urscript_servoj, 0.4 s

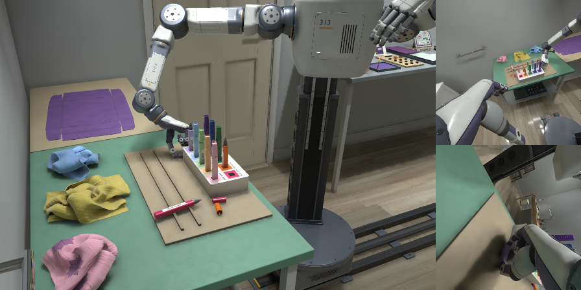R joints 31 93 -78 82 -23 64 7, 322 -510 824, 45 22 -86, -38 92 4, 24, tips 14 20 124, 15 74 125, 7 43 74, -10 40 66, -21 39 59. L joints -34 133 60 113 145 -55 5, 401 79 1253, -31 -16 -94, -60 80 6, 96, tips 15 12 123, 21 -106 124, 4 -106 125, -13 -107 122, -28 -104 102. Torso joints 727. Base. Camera 1503 -284 1456, -89 -8 -45, -9 100 0
servoj([0.5391, 1.6153, -1.3689, 1.4283, -0.3958, 1.1188, 0.1271]) # right
rq_move(191) # right
set_thumb([0.014, 0.020, 0.124]) # right
set_index([0.015, 0.074, 0.125]) # right
set_middle([0.007, 0.043, 0.074]) # right
set_ring([-0.010, 0.040, 0.066]) # right
set_little([-0.021, 0.039, 0.059]) # right
servoj([-0.5980, 2.3298, 1.0470, 1.9670, 2.5356, -0.9617, 0.0868]) # left
rq_move(0) # left
set_thumb([0.015, 0.012, 0.123]) # left
set_index([0.021, -0.106, 0.124]) # left
set_middle([0.004, -0.106, 0.125]) # left
set_ring([-0.013, -0.107, 0.122]) # left
set_little([-0.028, -0.104, 0.102]) # left
set_torso([0.727])
set_base([0.000, 0.000, 0.0000])

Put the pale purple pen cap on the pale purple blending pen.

servoj([0.5405, 1.6172, -1.3664, 1.4259, -0.4016, 1.1302, 0.1258]) # right
rq_move(247) # right
set_thumb([0.016, 0.033, 0.123]) # right
set_index([0.016, 0.061, 0.123]) # right
set_middle([0.007, 0.043, 0.069]) # right
set_ring([-0.010, 0.040, 0.060]) # right
set_little([-0.021, 0.039, 0.055]) # right
set_base([0.000, 0.000, 0.0004])
